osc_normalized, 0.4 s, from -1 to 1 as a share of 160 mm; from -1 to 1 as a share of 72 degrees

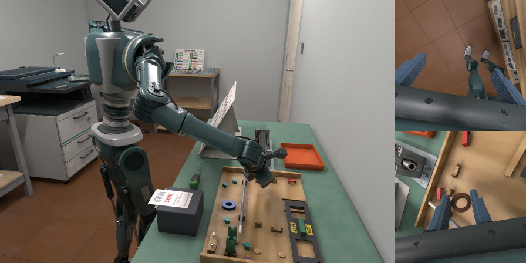R 221 -632 61, 65 25 -72, -14 -89 -43, 33. L 367 327 270, 0 0 -100, 0 -100 0, 110. Base. Camera -447 -1125 532, 58 73 -35, 78 -62 -1

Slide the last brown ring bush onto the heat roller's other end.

[0.161, 0.130, 0.036, 0.228, 0.158, -0.278, 1.00, 0.000, 0.000, 0.000, 0.000, 0.000, 0.000, -1.00, 0.000, 0.000, 0.000]
